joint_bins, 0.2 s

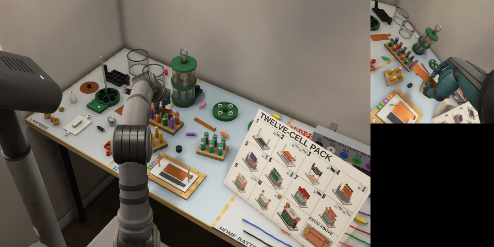R joints -36 17 -3 92 -25 40 44, 508 255 1068, 0 0 -100, 100 9 0, 7, tips 15 24 91, 15 50 92, 6 38 53. Torso joints 566. Base. Camera -334 -404 2029, 60 40 -69, 56 -83 0

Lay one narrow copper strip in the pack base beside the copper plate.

119 120 116 166 102 105 163 0 128 128 128 128 128 128 128 128 128 128 128 128 128
